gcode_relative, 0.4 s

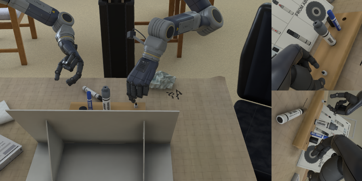R 439 -163 968, 79 -40 -47, 45 89 0, 36, tips 15 21 124, 24 72 125, 6 73 125, -10 40 65, -21 39 60. L 516 95 950, 0 0 -100, -81 59 0, 14, tips 15 -26 124, 15 -67 125, 7 -43 75, -10 -40 66, -21 -39 60. Base. Camera 1465 98 1691, -80 -1 -60, 0 100 -1

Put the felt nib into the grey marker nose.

T2 G91 G1 X2.0 Y-0.6 Z-3.2 A0.0 B0.0 C0.0 S14.1
